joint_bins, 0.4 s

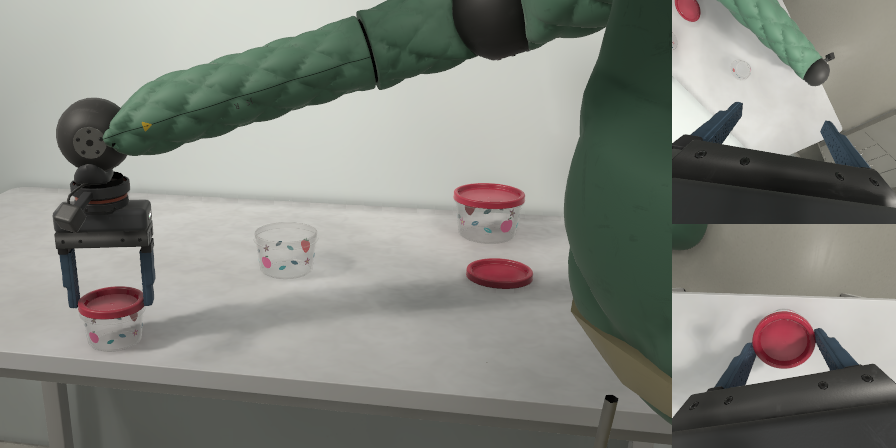R joints 75 5 -99 65 -101 74 -87, 857 153 815, 0 0 -100, 50 87 0, 82. L joints 103 24 -90 77 100 -97 53, 909 60 1287, 0 0 -100, 0 100 0, 110. Torso joints 773. Camera -101 456 1234, 78 -53 -32, -56 -83 0

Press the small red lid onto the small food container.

128 127 127 127 127 128 129 168 128 128 128 128 128 128 128 255 128
